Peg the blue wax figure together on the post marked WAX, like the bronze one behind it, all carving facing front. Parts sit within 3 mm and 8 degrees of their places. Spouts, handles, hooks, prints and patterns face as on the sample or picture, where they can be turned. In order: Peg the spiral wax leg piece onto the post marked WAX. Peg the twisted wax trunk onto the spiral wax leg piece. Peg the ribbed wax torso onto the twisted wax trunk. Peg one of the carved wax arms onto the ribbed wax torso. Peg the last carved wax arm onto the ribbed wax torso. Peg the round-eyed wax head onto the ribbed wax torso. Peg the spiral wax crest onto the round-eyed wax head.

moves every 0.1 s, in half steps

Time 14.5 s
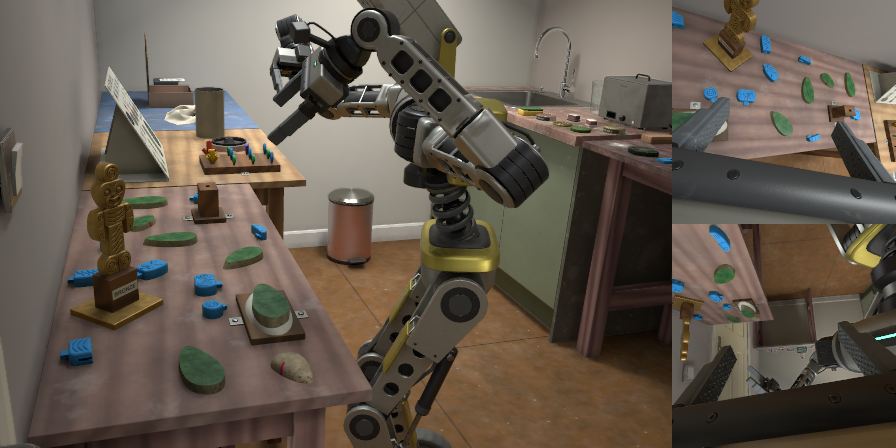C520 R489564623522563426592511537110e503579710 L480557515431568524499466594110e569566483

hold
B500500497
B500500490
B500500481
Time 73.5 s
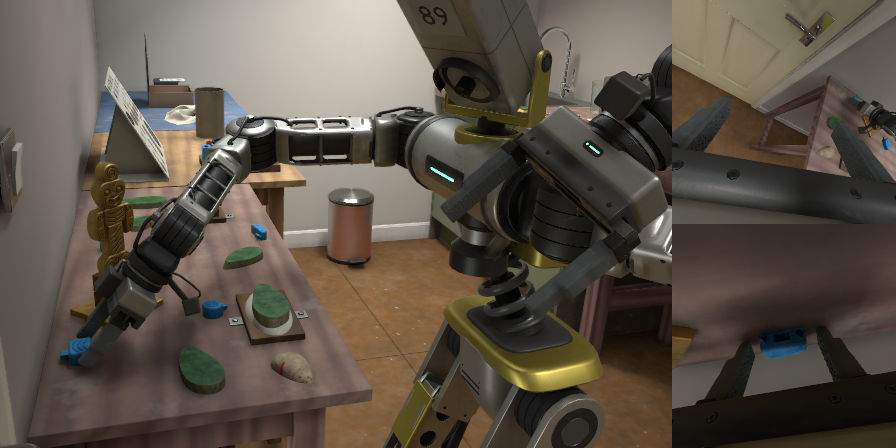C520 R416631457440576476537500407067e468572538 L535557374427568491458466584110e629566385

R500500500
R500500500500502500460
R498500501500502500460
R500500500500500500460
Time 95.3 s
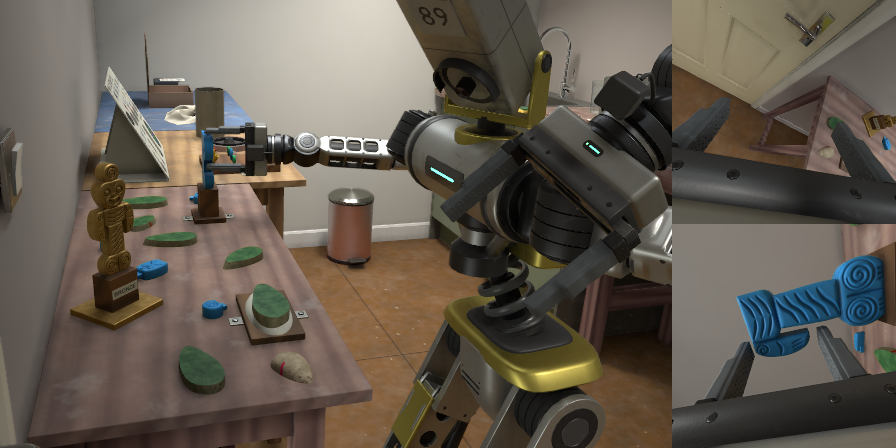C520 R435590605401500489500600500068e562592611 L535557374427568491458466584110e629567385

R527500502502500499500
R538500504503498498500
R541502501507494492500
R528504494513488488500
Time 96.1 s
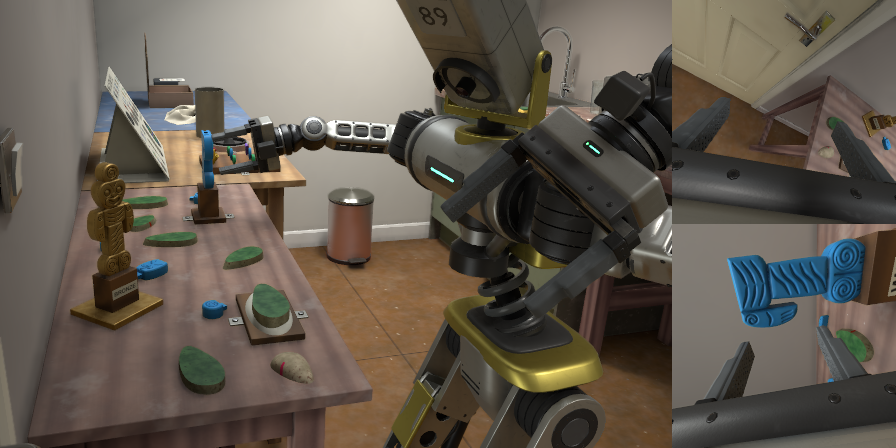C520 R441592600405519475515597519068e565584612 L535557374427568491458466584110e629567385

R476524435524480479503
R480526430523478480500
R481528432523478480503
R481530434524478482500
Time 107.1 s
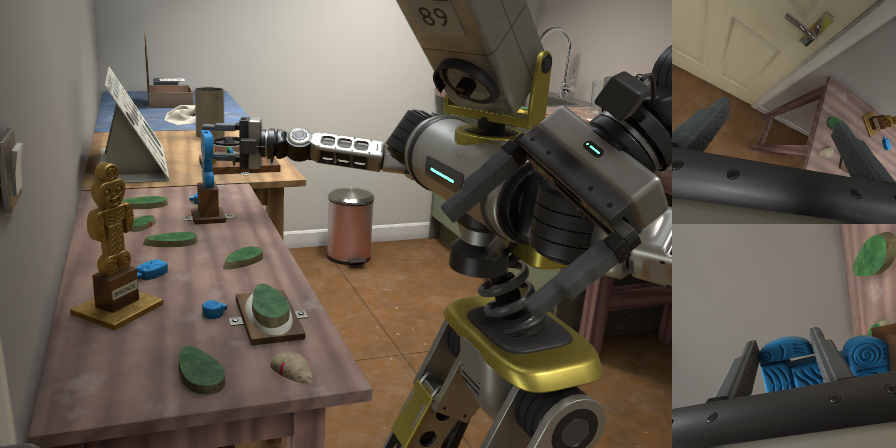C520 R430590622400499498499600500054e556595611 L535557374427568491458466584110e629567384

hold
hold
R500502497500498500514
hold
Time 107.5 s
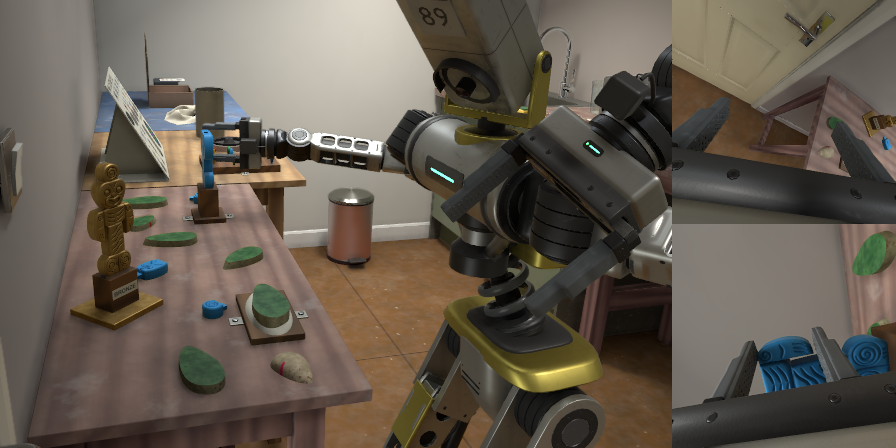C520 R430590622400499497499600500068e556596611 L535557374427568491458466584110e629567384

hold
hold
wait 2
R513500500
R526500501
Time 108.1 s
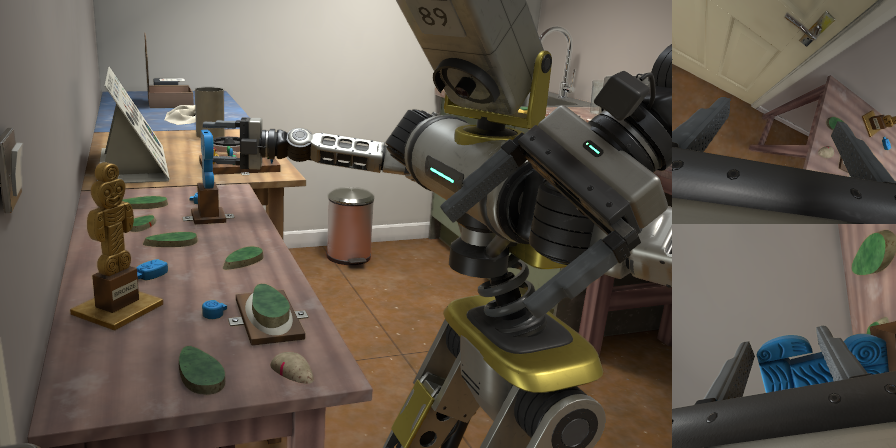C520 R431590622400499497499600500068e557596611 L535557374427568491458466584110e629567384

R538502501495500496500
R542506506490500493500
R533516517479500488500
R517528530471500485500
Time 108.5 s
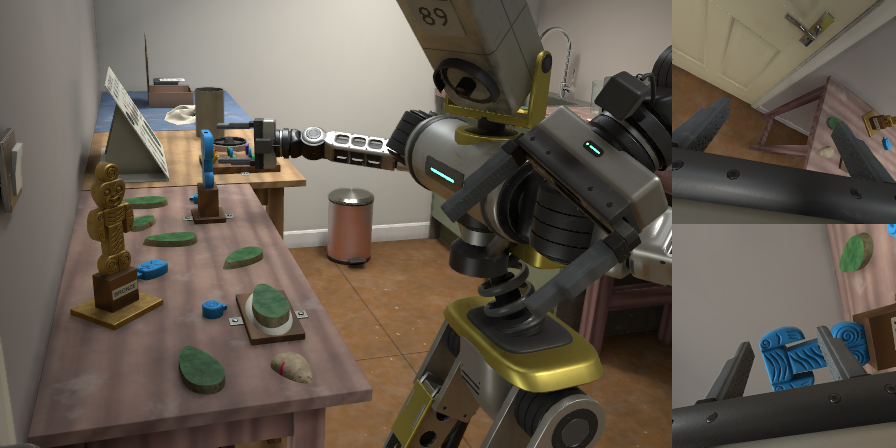C520 R439592623400504497504600492068e564594610 L535557374427568491458466584110e629567384

R499538536467500480500
R488542537467502480503
R481538532469504479500
R482536526470504477504
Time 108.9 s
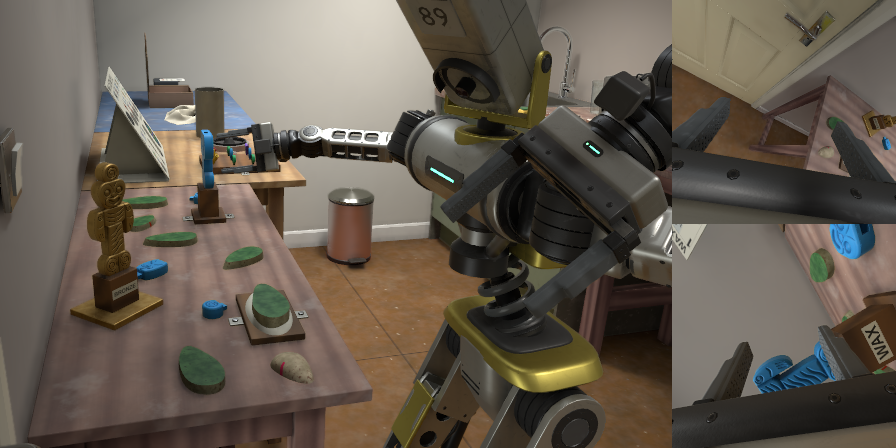C520 R437600631402518496518593468071e560587613 L535557374427568491458466584110e629567384

R484530519470506477500
R486528518473508478500
R488528517475508477500
R488528517475508477504
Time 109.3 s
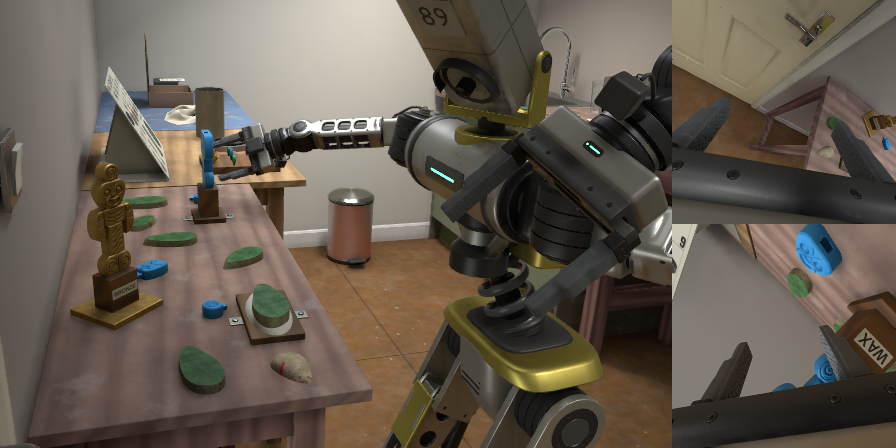C520 R434606635406533495531580449073e554577616 L535557374427568491458466584110e629567384

R489526516475510477500
R489524516476512475500
R491524514476512475500
R491524514477514477500
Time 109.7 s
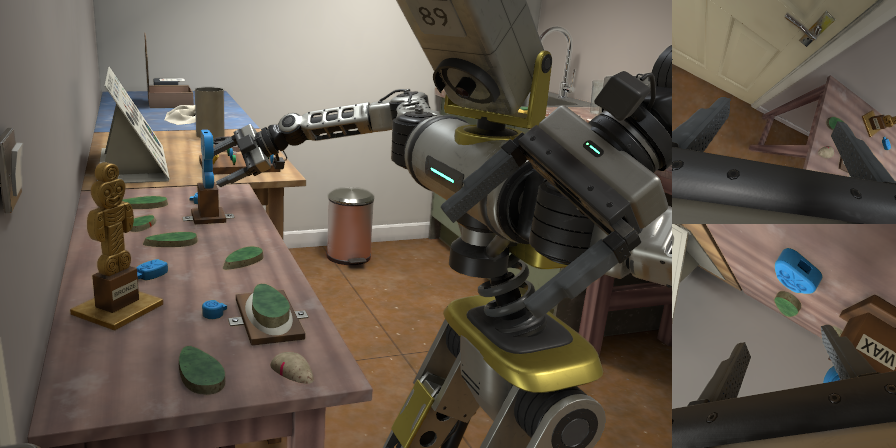C520 R432612638413548494539563433077e546568617 L535557374427568491458466584110e629567384

R492522513477516477500
R492520513479516476500
R494518512480516477500
R493520510480518477500
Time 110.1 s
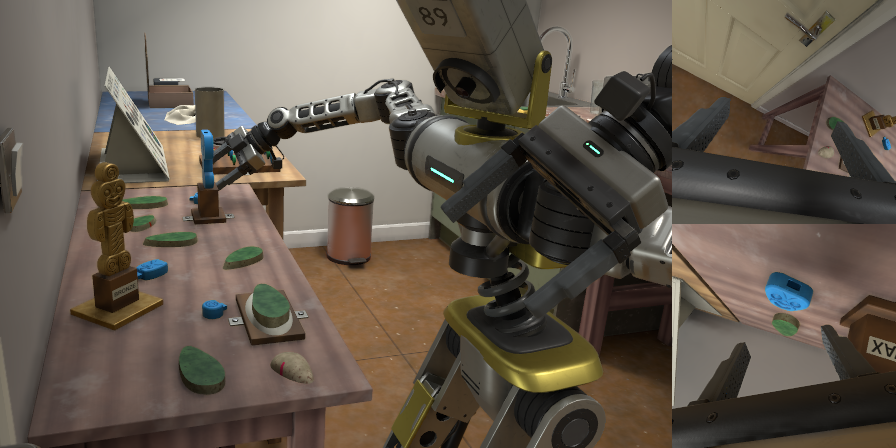C520 R430616641422562495540544420077e538563617 L535557374427568491457466584110e629567384

R494520512480522477500
R496518511480524477500
R497516510482524479500
R498516507482524479500
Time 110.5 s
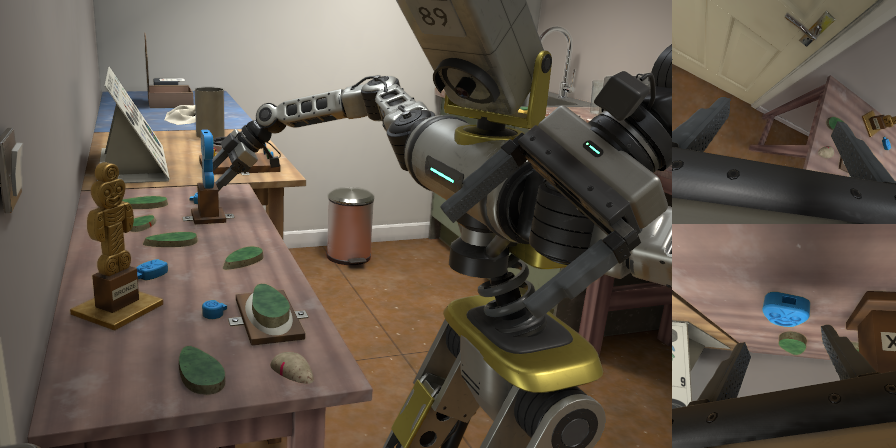C520 R429620643432574497532525409077e530562616 L535557374427568491458466584110e629567384

R500512503482526479500
R502508499483528480500
R503506498483530480500
R503504500482530483500
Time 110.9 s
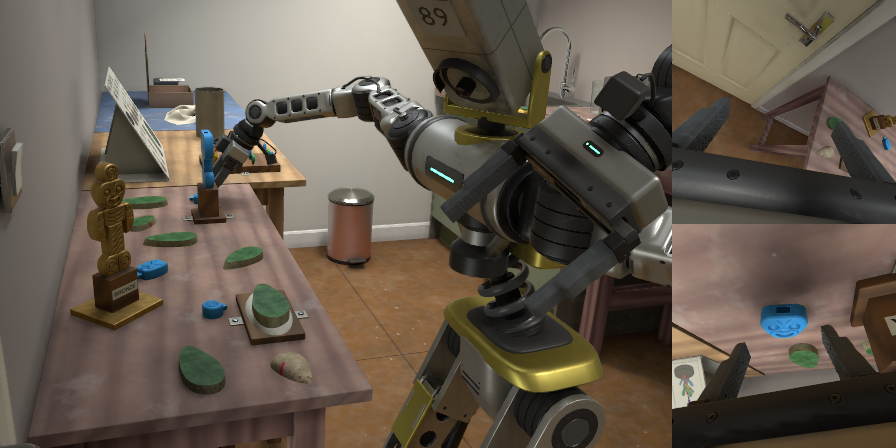C520 R429622643444583499515509402077e525562615 L535557374427568491458466584110e629567384

R502504499485524486500
R502504499490518490500
R500504500496510495500
R500502500499504498500
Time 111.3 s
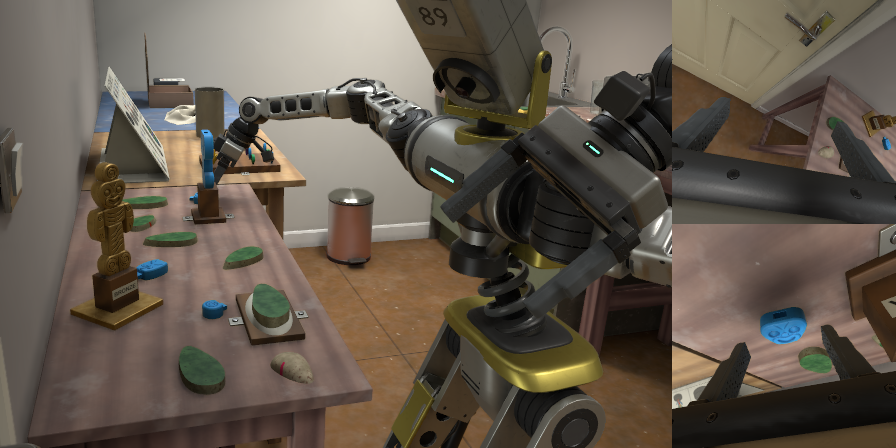C520 R430623643450587500501500400077e523563615 L535557374427568491458466584110e629567384

R500500500
hold
R500502500
R496514501
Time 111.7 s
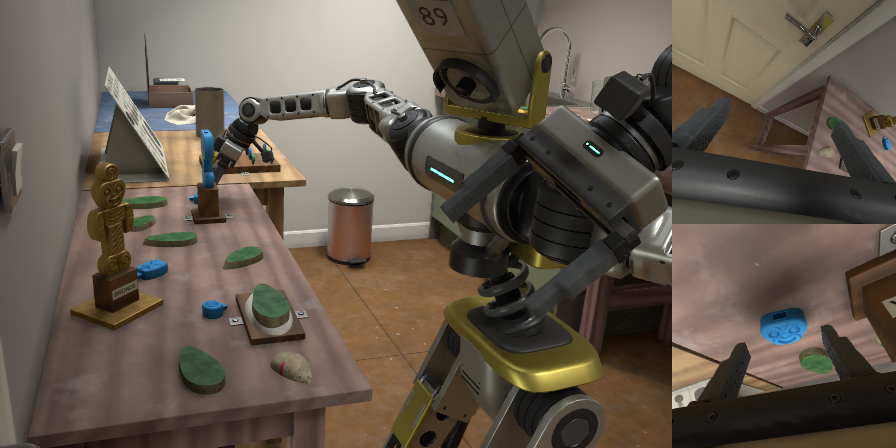C520 R430623643450587500501500400077e522564615 L535557374427568491458466584110e629567384

R492528499
R489534498
R490530500
R493524500500498500500
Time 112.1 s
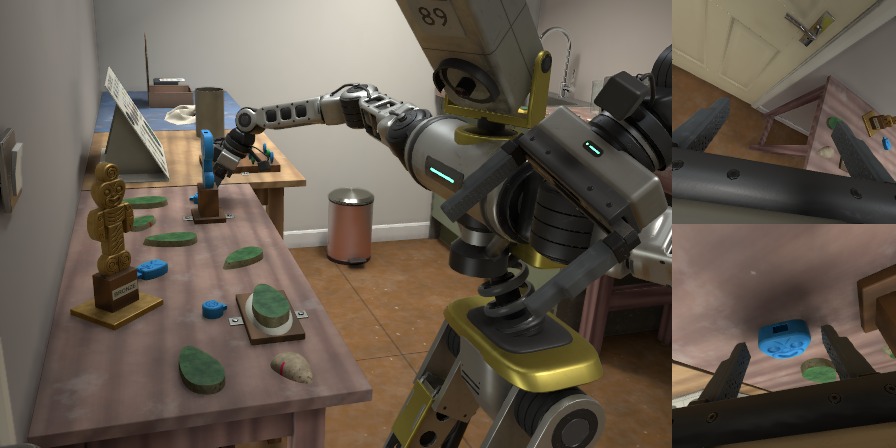C520 R428629643450587499501500400077e519566614 L535557374427568491458466584110e629567384

R496518501
hold
R500502500
hold
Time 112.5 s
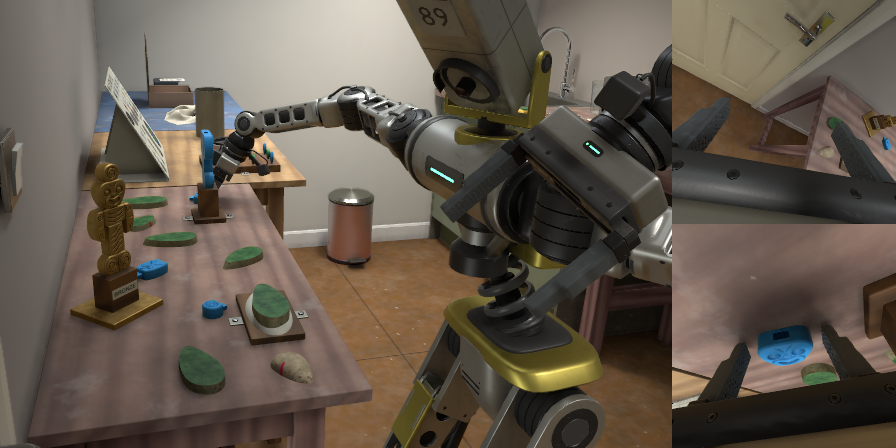C520 R427632643450587499502500400077e518567614 L535557374427568491458466584110e629567384

R500500500500500500460
R500500500500500500460
R500500500500500500460
R500500500500500500490
R500500500500500500490
R500500500500500500490
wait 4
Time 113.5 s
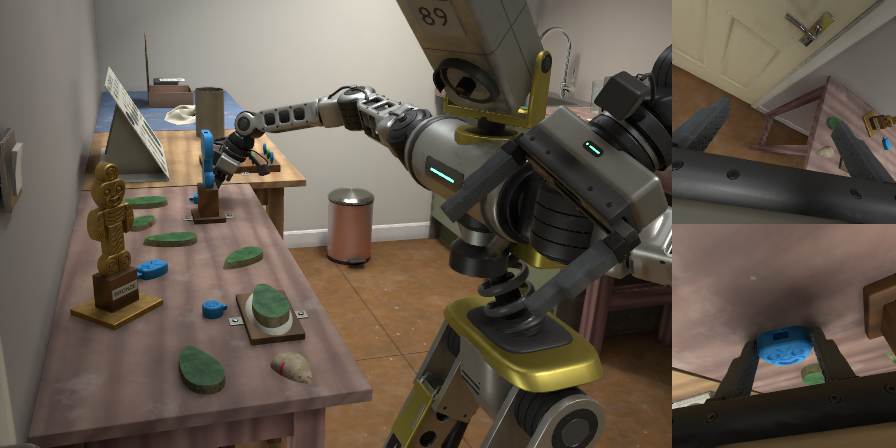C520 R427632643450587499502500400056e518567614 L535557374427568491458466584110e629567384

R500486500
R500472500501498502500
R500460500506490505500
R500454500514482509500
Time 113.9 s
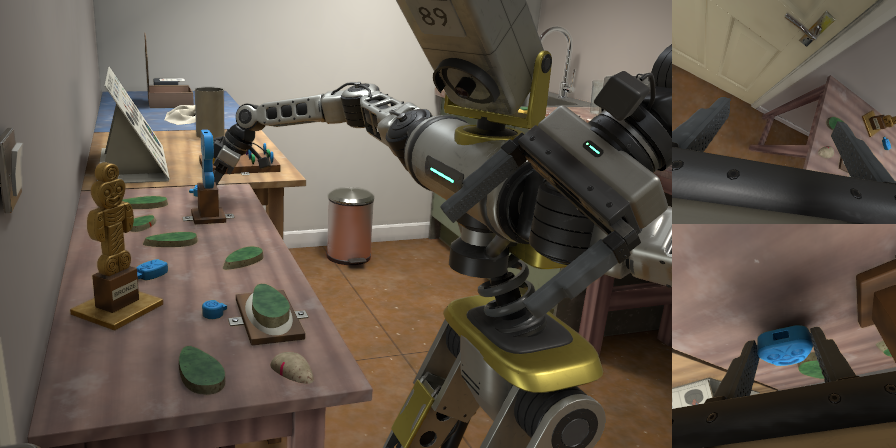C520 R427626643448585500507504400056e520566614 L535557374427568491457466584110e629567384

R497454500518476511500
R497458500521474512500
R499464498524472512500
R500468497524472512500
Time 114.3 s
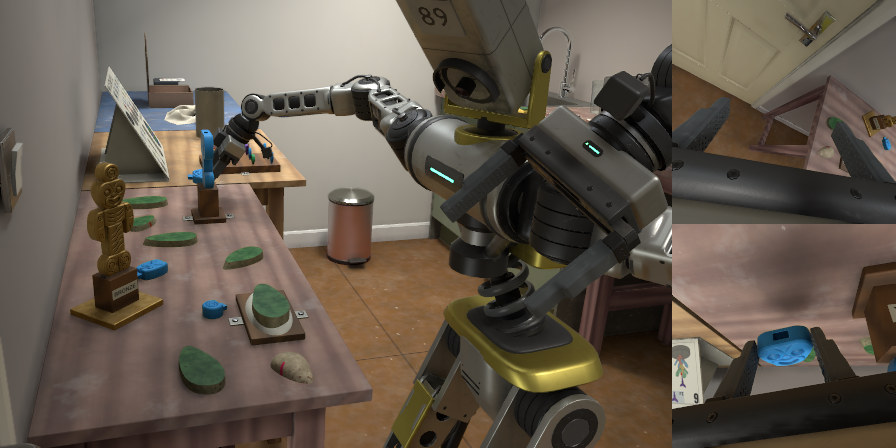C520 R427617643441580503525521405056e525562615 L535557374427568491457466584110e629567384

R499464496524472512500
R498458494525474513500
R498454494525474513500
R500452493525474513500
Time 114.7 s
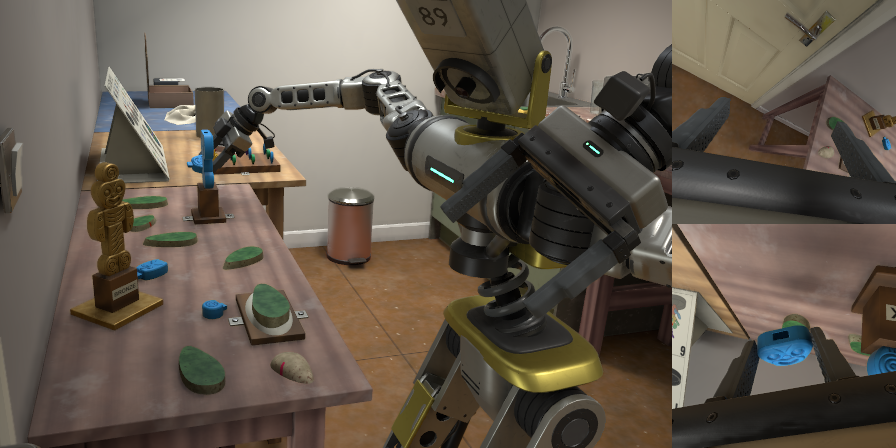C520 R427608641433574505539541418056e531558616 L535557374427568491457466584110e629567384

R498450494526474511500
R498448494526476511500
R498450494527476512500
R499450496527476512500
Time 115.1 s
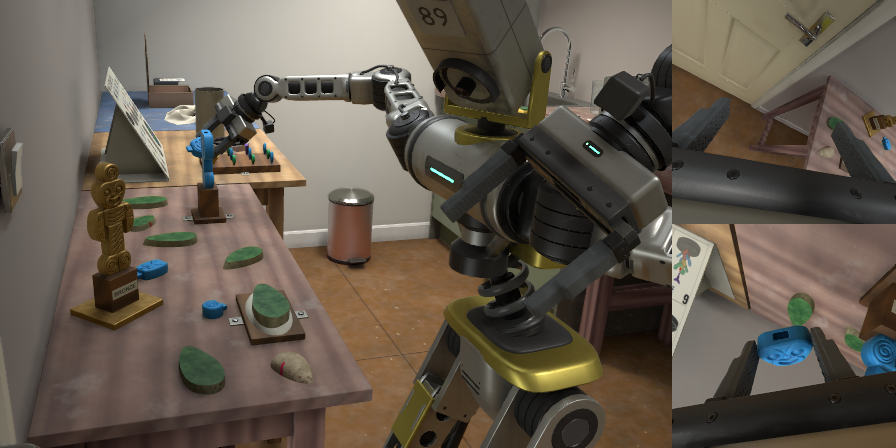C520 R426597640426567506549560436056e536556616 L535557374427568491457466584110e629567384

R500450493527476512500
R500452493527476512500
R500454493528476511500
R500456490528476511500
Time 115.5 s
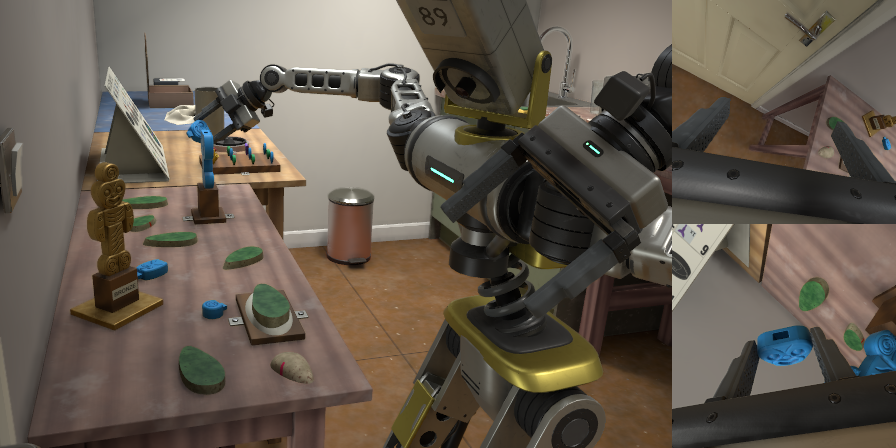C520 R426588639420560505552573456056e540556616 L535557374427568491458466584110e629567384

R500458490528478511500
R500462490528478511500
R502466489530478510500
R502468486530478510500
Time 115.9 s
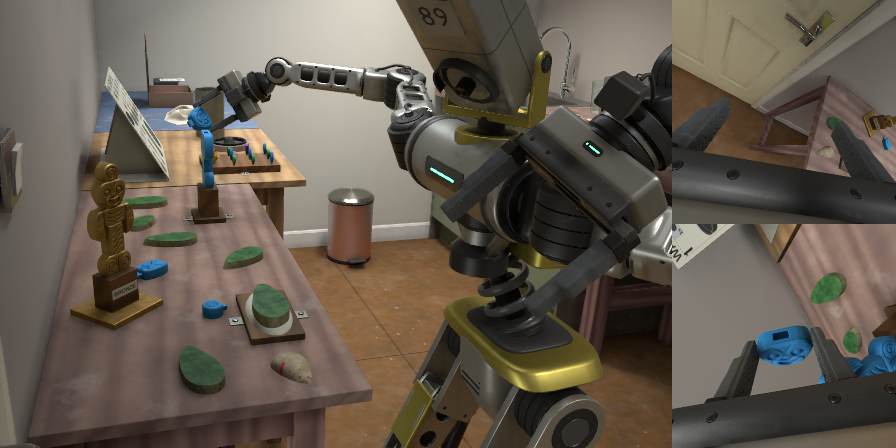C520 R426579636415552504551585485056e543557616 L535557374427568491458466584110e629567384

R502470486530478510500
R502474486530478510500
R502478483530478510500
R504480482529480508500
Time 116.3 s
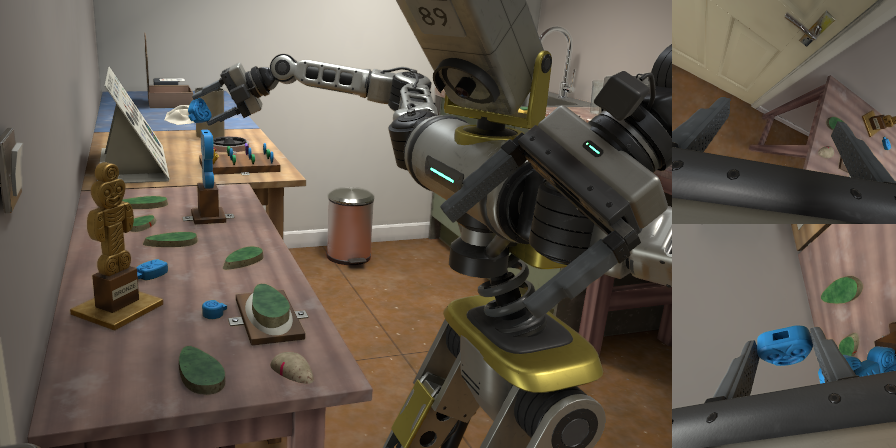C520 R427574633411545500545589513056e546558617 L535557374427568491458466584110e629567384

R504482479529480508500
R504486479532478509500
R504490479532478509500
R504490479530480507500
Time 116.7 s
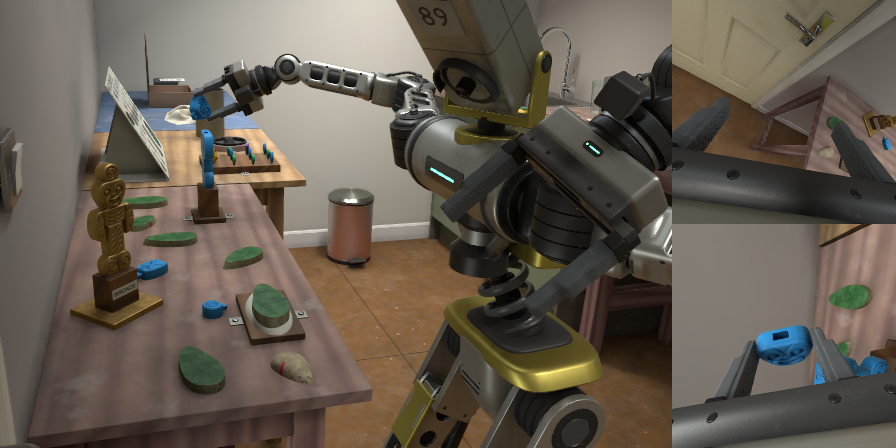C520 R428571629408540496535585539056e548561617 L535557374427568491458466584110e629567384

R505492476532480506500
R506494475532478506500
R507496477532478506500
R507496477531478504500
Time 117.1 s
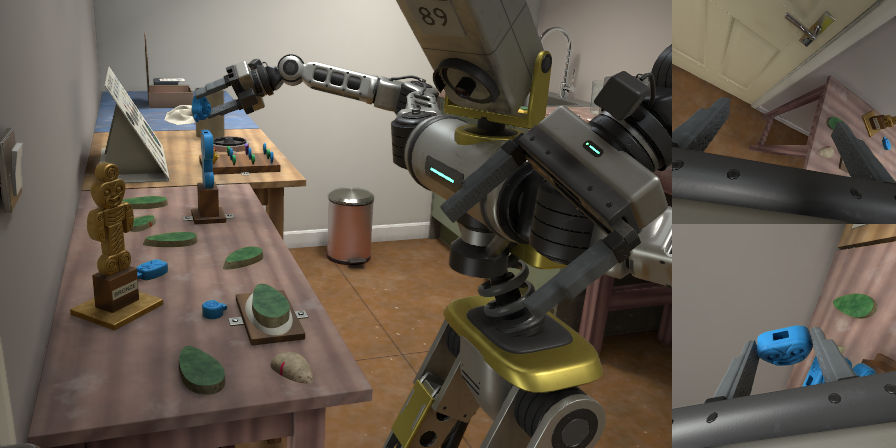C520 R429570623408537491524574563056e550563617 L535557374427568491458466584110e629567384

R507498477531478504500
R505498476531478504500
R504496479532480506500
R504496479532480503500
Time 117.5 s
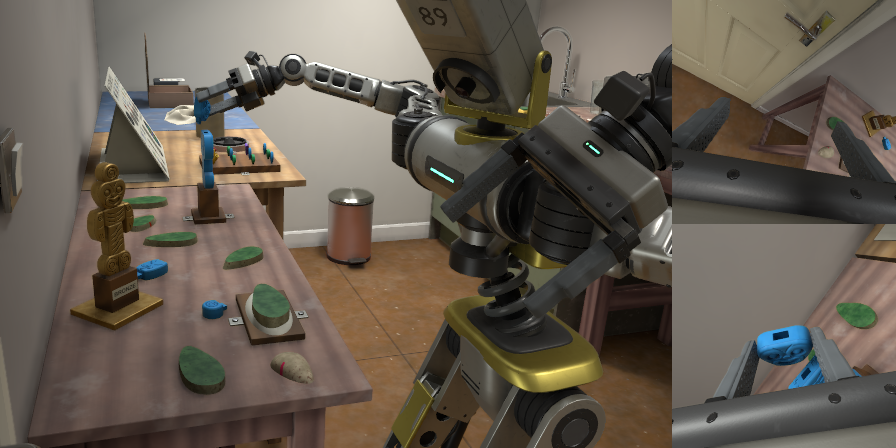C520 R430569619408537485510558581056e550566617 L535557374427568491458466584110e629567384

R507496482532478503500
R505496484532478503500
R505500486533478500500
R503500488533478500500
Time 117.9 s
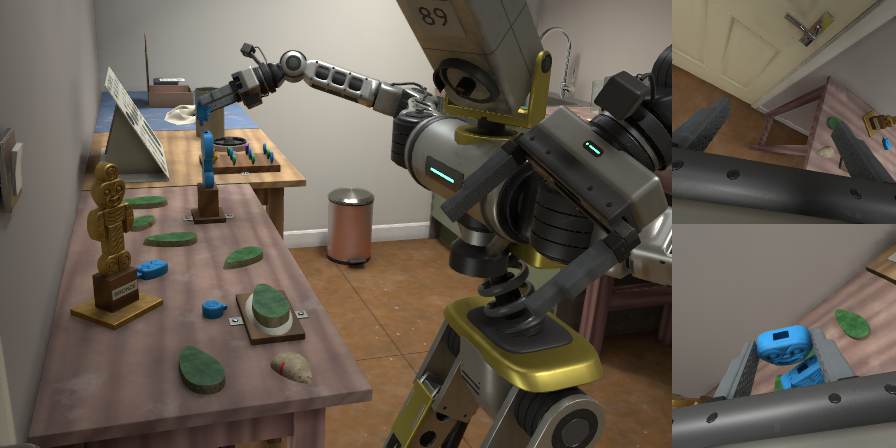C520 R432569615411540480496536593056e550567617 L535557374427568491458466584110e629567384

R504500489531476501500
R506502491533476500500
R504504492532478499500
R504504495529480498500
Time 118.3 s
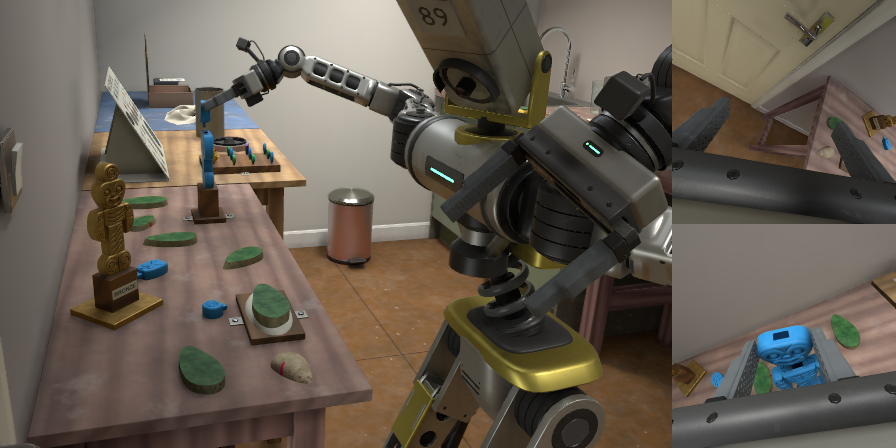C520 R432569613415546475479514597056e547568617 L535557374427568491458466584110e629567384

R502502496519486498500
hold
R500500500
hold
R500500500501500502500
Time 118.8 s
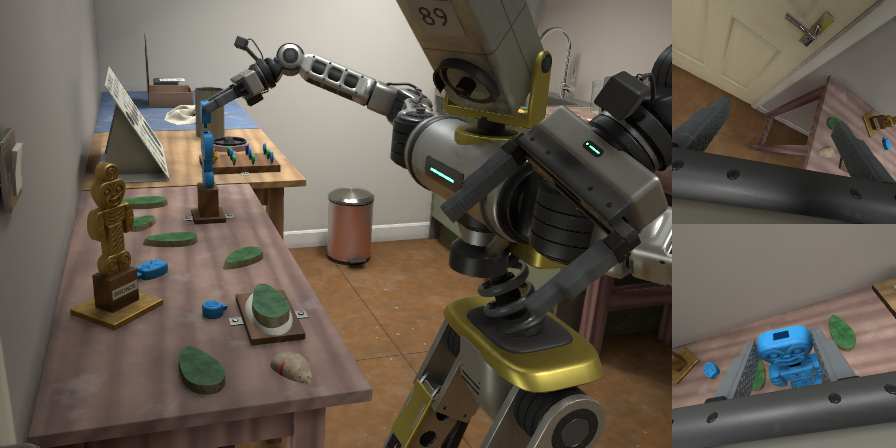C520 R433570613416548474475508597056e546568617 L535557374427568491458466584110e629567384

R500502500506496501500
R500504500509494498500
R500502500507494500500
hold
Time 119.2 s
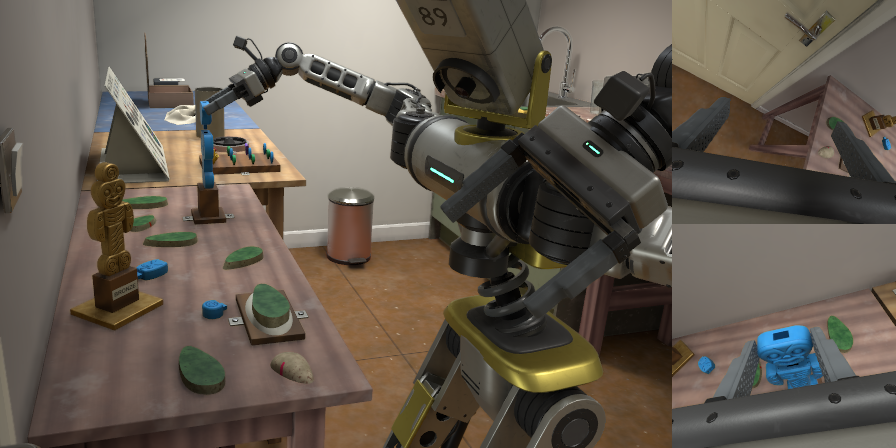C520 R433570613417549474472503596056e545568617 L535557374427568491458466584110e629567384

hold
hold
R500504500
R501506502
R501508502
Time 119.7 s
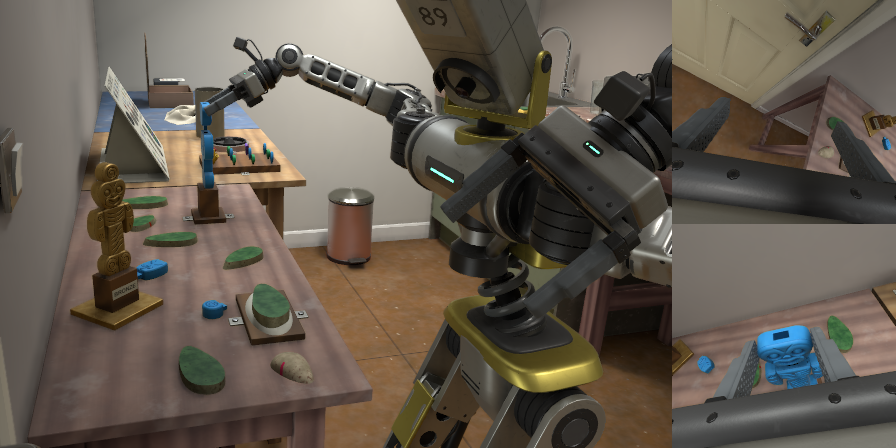C520 R433571613417549474472503596056e546568617 L535557374427568491458466584110e629567384

R500508500
R499510498500500497500
R500510500
R500516500
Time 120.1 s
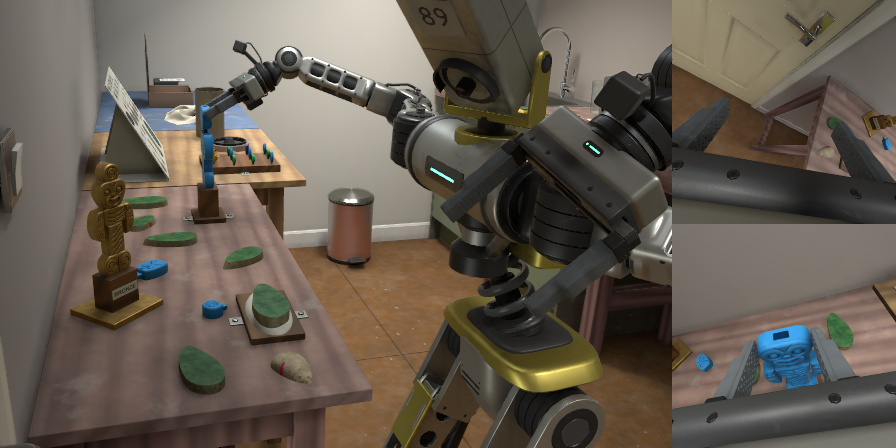C520 R433573613417550474472504596056e546568617 L535557374427568491458466584110e629567384

R500522500
R500520500
hold
hold
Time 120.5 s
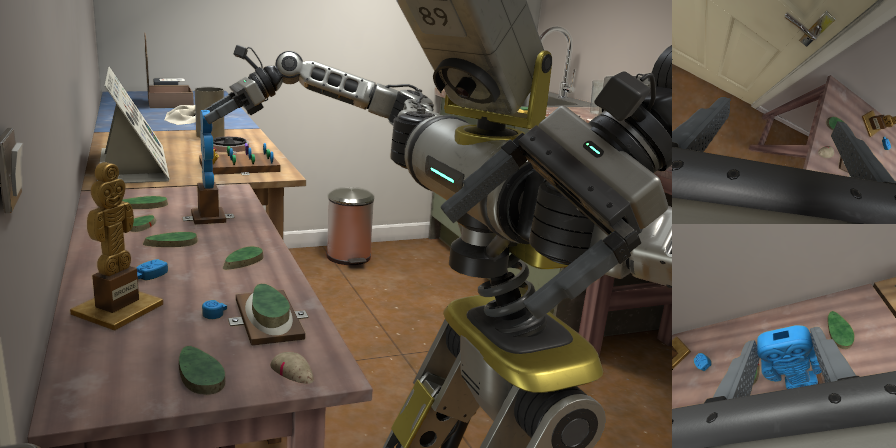C520 R433575613417549474472504596056e547569617 L535557374427568491458466584110e629567384

R500508500504500499500
R499510498506500501500
R499508498
R500504500502500499500
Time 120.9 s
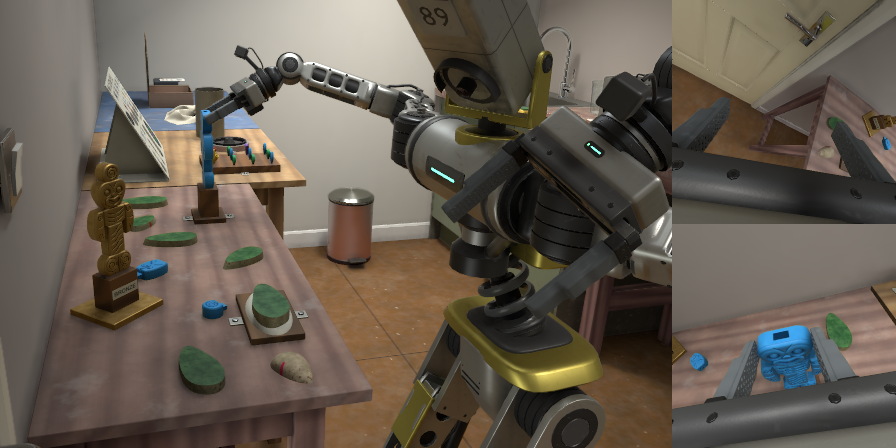C520 R433575613416549475472501596056e547568617 L535557374427568491458466584110e629567384

R500502500500500500500
hold
hold
R500502500500500500514
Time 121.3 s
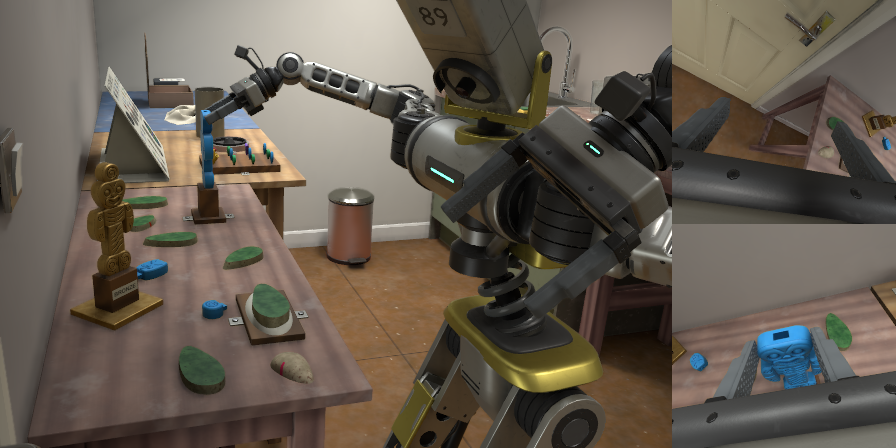C520 R433575613416549475472501596056e548569617 L535557374427568491458466584110e629567384

hold
hold
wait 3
R510494503
R522488506
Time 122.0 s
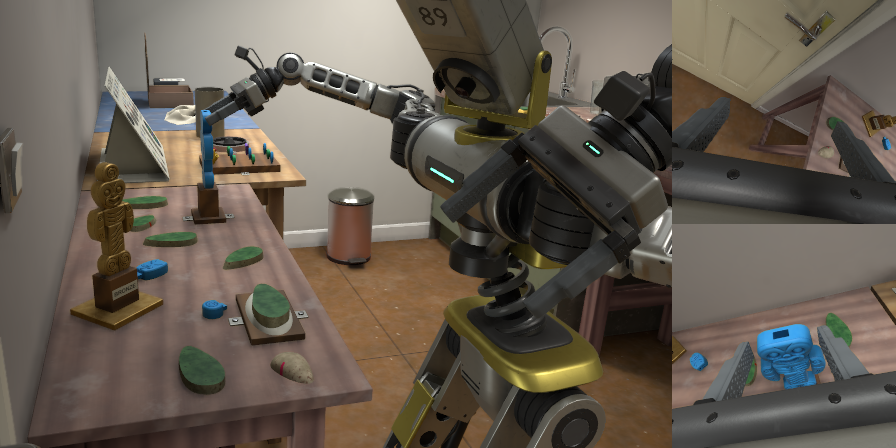C520 R434575613416549475472501596070e548569617 L535557374427568491458466584110e629567384

R534482509500498497500
R541482504501498494500e518504497
R545496486502496486500
R547512462503492480500
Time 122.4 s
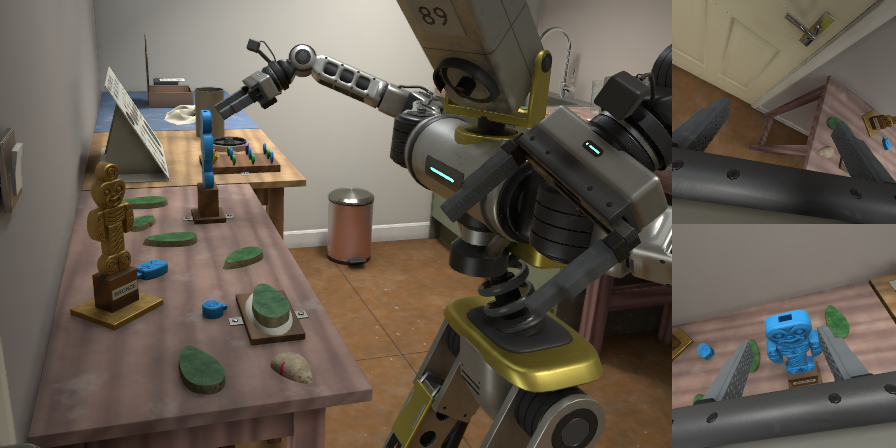C520 R442572613419553474470501595070e553569617 L535557374427568491458466584110e629567384

R540530437503490475500
R531540419503488475496
R519546406505488476500
R510546400504488479500
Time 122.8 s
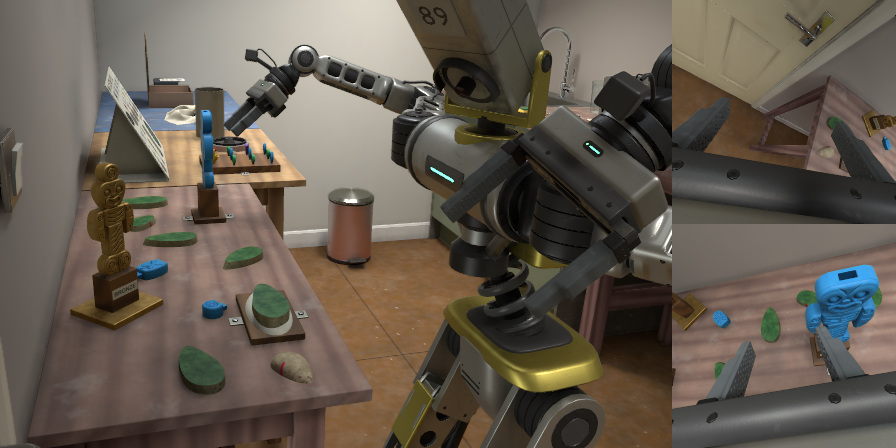C520 R449580597432567470464504593066e555566616 L535557374427568491457466584110e629567384

R506546398504488479500
R504546399504490479495
R502544400506490481500
R502544400507488482497e434500502
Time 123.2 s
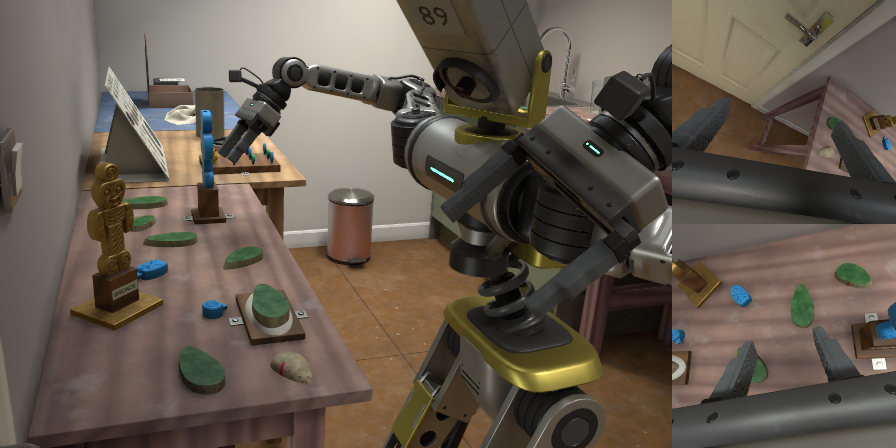C520 R450588578443576468458507591061e546562617 L535557374427568491457466584110e629567384

R502544400507488482500e426510501
R504542399507488482500
R505542401508488484500
R507544400506488485500
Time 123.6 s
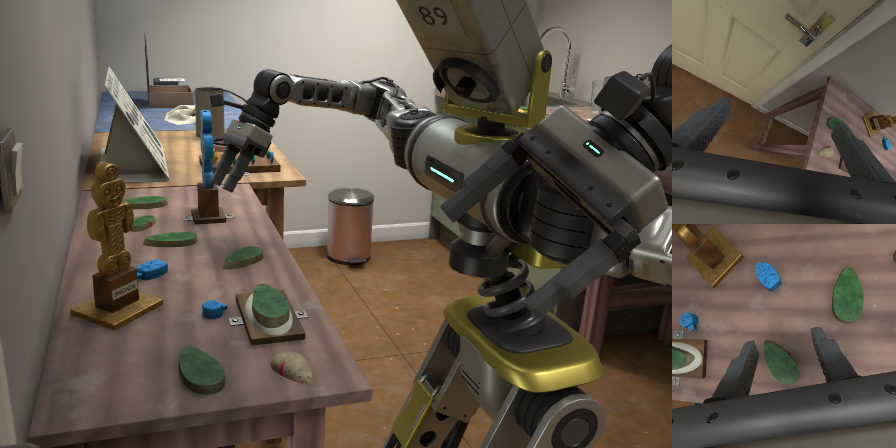C520 R450599554458585468450508587058e529564616 L535557374427568491457466584110e629567384

R507544400508488487500
R507544400508488487497
R507544400510490487500
R508544401510490487500
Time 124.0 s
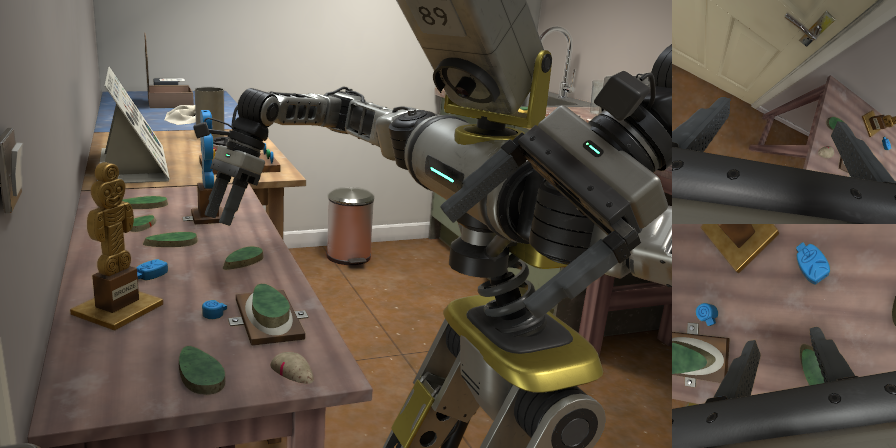C520 R452608533469591471444508583055e507570609 L535557374427568491457466584110e629567384

R508542401510490490500
R508542404510490490500e409530423
R508540408511490492500e418524419
R508534414511490492500e430520420
